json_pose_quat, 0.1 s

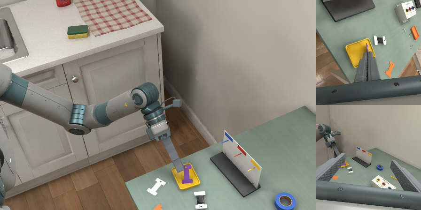R 494 -516 290, 70 68 -20, 70 -71 3, 128. L 597 -139 48, 16 -66 -73, -27 -74 62, 1. Camera 304 -834 1063, 23 68 -70, 93 -37 -5
{"right": {"position": [0.494, -0.516, 0.290], "rotation": [0.231, -0.714, -0.302, -0.588], "gripper": 0.128}, "left": {"position": [0.597, -0.139, 0.048], "rotation": [0.346, 0.925, -0.099, 0.122], "gripper": 0.001}}

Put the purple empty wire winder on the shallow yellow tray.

{"right": {"rotation": [0.230, -0.714, -0.303, -0.588]}, "left": {"position": [0.597, -0.139, 0.047], "rotation": [0.345, 0.925, -0.099, 0.121], "gripper": 0.012}}
